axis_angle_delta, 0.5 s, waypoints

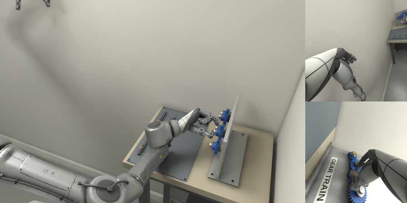R 848 -352 118, 65 -75 -11, 73 59 34, 10, tips 17 32 123, 18 69 124, 7 48 68, -11 47 60. L 395 404 451, 0 0 -100, -100 0 0, 104, tips 9 10 133, 25 -112 135, 6 -113 135, -11 -113 131. Base. Camera 280 -862 758, 40 71 -58, 87 -49 0

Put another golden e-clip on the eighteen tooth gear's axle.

right position: 0.0 0.0 -0.1; gripper: 1.2; thumb: 0.0 -0.1 0.0; index: 0.0 0.1 0.0; middle: 0.0 0.0 0.0; ring: 0.0 0.0 0.0
left position: 0.0 0.0 0.0; thumb: 0.0 0.0 0.0
base: 0.0 0.0 0.0
